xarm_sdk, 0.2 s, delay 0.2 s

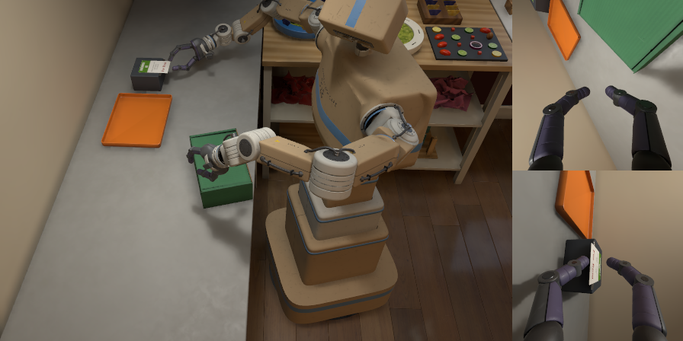R 540 -534 92, 91 37 -17, 20 -5 98, 26, tips 0 -22 146, 0 21 146. L 532 119 205, 44 -54 -72, -45 56 -69, 23, tips 0 20 146, 0 -20 147. Base. Camera 560 1029 1219, -14 -64 -76, -98 22 0
right.set_servo_cartesian([540.0, -534.2, 92.0, 100.0, -6.9, 110.6])
right.set_gripper_position(178)
right.move_thumb(0.0, -21.6, 146.3)
right.move_index(0.0, 21.4, 146.5)
left.set_servo_cartesian([531.6, 118.6, 205.5, -136.2, 0.1, -141.0])
left.set_gripper_position(154)
left.move_thumb(0.0, 20.0, 145.8)
left.move_index(0.0, -19.5, 146.7)
base.move(0.0, 0.0, 0.0)

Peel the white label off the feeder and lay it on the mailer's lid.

right.set_servo_cartesian([566.0, -538.3, 77.3, 95.8, -4.2, 111.0])
right.set_gripper_position(97)
right.move_thumb(0.0, -14.6, 146.4)
right.move_index(0.0, 15.9, 146.4)
left.set_servo_cartesian([531.1, 119.4, 205.8, -136.2, 0.1, -141.0])
left.set_gripper_position(156)
left.move_thumb(0.0, 20.3, 145.9)
left.move_index(0.0, -19.9, 146.8)
base.move(-0.1, 0.1, 0.0)
